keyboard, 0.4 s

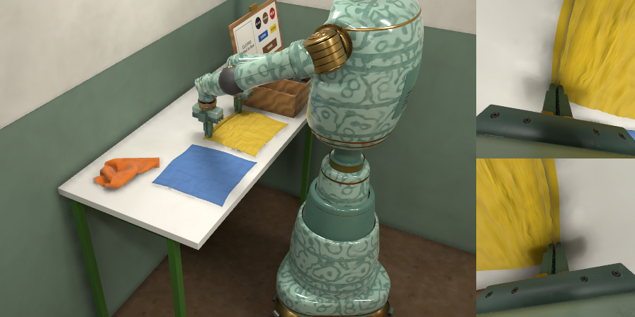R -3 1062 1879, 0 100 0, -86 0 51, 3. L -117 1062 1692, -1 100 1, 87 1 -49, 3. Base. Camera 1075, 0 57 82, 100 0 0

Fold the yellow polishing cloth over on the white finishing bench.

R> d1 r6 s1 j1 z3 L> d1 r6 j1 z3
